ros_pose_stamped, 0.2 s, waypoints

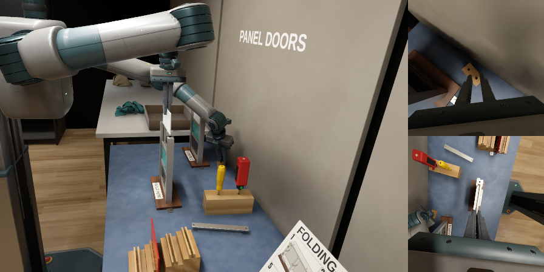R 476 2 367, 0 0 -100, -100 -2 0, 3. L 797 177 57, 30 29 -91, 71 -71 0, 22. Base. Camera 318 -1051 676, 27 90 -35, 96 -26 8
right_pose: {position: {x: 0.4758, y: 0.0018, z: 0.3666}, orientation: {x: 0.713, y: -0.702, z: -0.002, w: 0.001}}
right_gripper: {position: 0.0029}
left_pose: {position: {x: 0.7974, y: 0.1768, z: 0.0569}, orientation: {x: -0.902, y: -0.373, z: -0.199, w: 0.081}}
left_gripper: {position: 0.0224}
base: {forward: 0.0000, left: 0.0000, turn_left: 0.000}

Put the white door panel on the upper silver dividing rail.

right_pose: {position: {x: 0.4758, y: -0.0004, z: 0.3494}, orientation: {x: 0.713, y: -0.701, z: -0.019, w: -0.021}}
right_gripper: {position: 0.0000}
base: {forward: -0.0003, left: -0.0003, turn_left: 0.001}
